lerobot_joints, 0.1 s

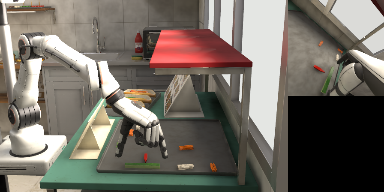R joints 41 21 83 12 54 -68, 623 -381 59, -1 -9 -100, 100 -4 -1, 91, tips 21 -10 177, 21 143 178, 9 62 105, -14 57 94, -30 55 85. Torso joints 341. Base. Camera 720 -1406 540, -8 96 -27, 100 8 -2
{"j1.pos": 41.0, "j2.pos": 21.0, "j3.pos": 83.5, "j4.pos": 12.2, "j5.pos": 53.7, "j6.pos": -68.4, "grip.pos": 67, "thumb_x.pos": 21.1, "thumb_y.pos": -10.4, "thumb_z.pos": 176.8, "index_x.pos": 21.4, "index_y.pos": 142.9, "index_z.pos": 177.8, "middle_x.pos": 8.8, "middle_y.pos": 61.7, "middle_z.pos": 105.4, "ring_x.pos": -14.1, "ring_y.pos": 57.0, "ring_z.pos": 93.8, "little_x.pos": -30.4, "little_y.pos": 55.4, "little_z.pos": 84.8, "t1.pos": 341.2, "forward.pos": 0.0, "left.pos": 0.0, "turn_left.pos": 0.0}

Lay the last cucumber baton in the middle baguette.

{"j1.pos": 40.9, "j2.pos": 20.8, "j3.pos": 83.9, "j4.pos": 12.3, "j5.pos": 53.5, "j6.pos": -68.3, "grip.pos": 67, "thumb_x.pos": 21.2, "thumb_y.pos": -10.5, "thumb_z.pos": 177.0, "index_x.pos": 21.4, "index_y.pos": 143.0, "index_z.pos": 178.4, "middle_x.pos": 8.8, "middle_y.pos": 61.9, "middle_z.pos": 105.7, "ring_x.pos": -14.1, "ring_y.pos": 57.0, "ring_z.pos": 93.9, "little_x.pos": -30.1, "little_y.pos": 55.4, "little_z.pos": 84.3, "t1.pos": 341.2, "forward.pos": 0.0, "left.pos": -0.1, "turn_left.pos": 0.0}
